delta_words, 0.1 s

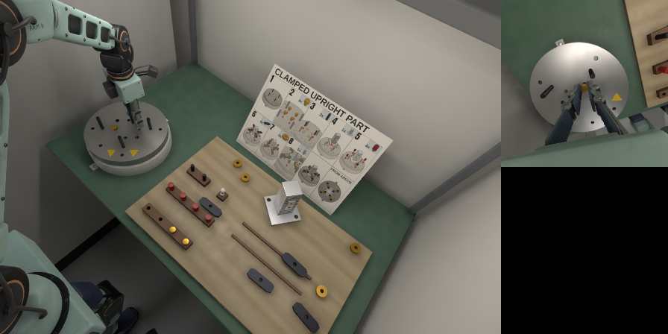R -277 705 611, 0 100 0, 67 0 -74, 17. Base. Camera 821, 10 83 55, 99 -12 0

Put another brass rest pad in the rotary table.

R left 1 down 2 near 1 close 17
